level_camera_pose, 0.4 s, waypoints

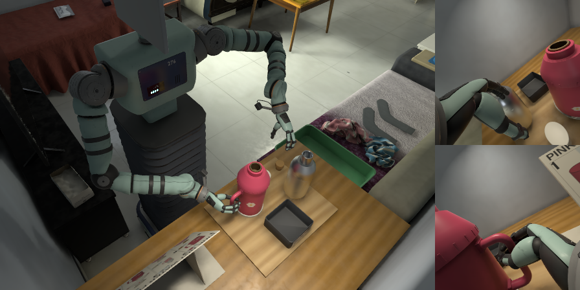R 91 992 589, 93 26 26, 27 0 -96, 5, tips 13 30 105, 18 48 105, 3 48 105. L 259 873 785, -11 97 -21, -61 10 79, 70, tips 13 2 105, 18 -80 106, 3 -81 106. Base. Camera 1924, 1 75 66, 100 -2 0
R523748397593526526527500404005t500500500i500500500m500500500 L565718446489597479439510579070t500500500i500500500m500500500 B500500500

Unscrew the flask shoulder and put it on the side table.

R523748397593526526527500404004t500501500i500499500m500499500 L548705425492599491477507597070
